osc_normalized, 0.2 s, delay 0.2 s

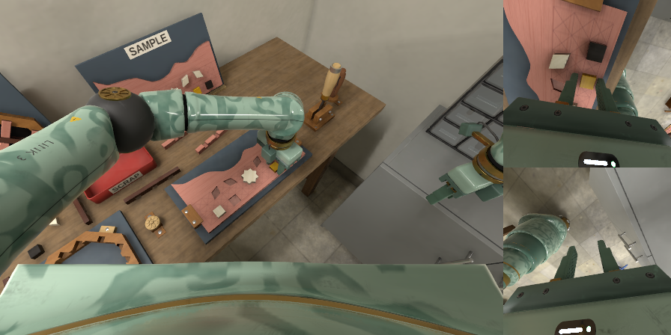R 303 -432 113, -1 0 -100, 30 -95 -1, 38. L 427 -67 37, 1 0 -100, -75 -66 0, 33. Base. Head 0 60. Camera 105 0 587, 50 0 -87, 0 -100 0

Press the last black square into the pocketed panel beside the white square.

[0.000, 0.000, 0.000, 0.000, 0.000, 0.000, 0.30, -0.089, 0.216, 0.092, 0.013, -0.002, 0.012, 0.45, 0.000, 0.000, 0.000, 0.000, 0.000]
